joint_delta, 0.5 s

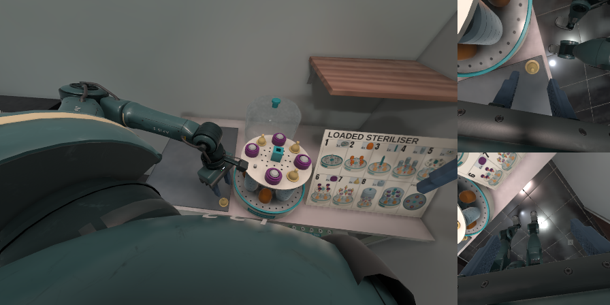R joints 106 52 -87 112 -75 101 -118, 404 -213 357, 0 0 -100, 0 -100 0, 110. L joints 64 72 -88 137 -109 71 -24, 284 213 133, 0 -18 -98, -100 1 0, 46. Torso joints 491. Base. Head 36 49. Camera 92 47 596, 53 39 -75, 59 -80 0

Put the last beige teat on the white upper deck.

R500500500499500500500500 L484486489488472494506500
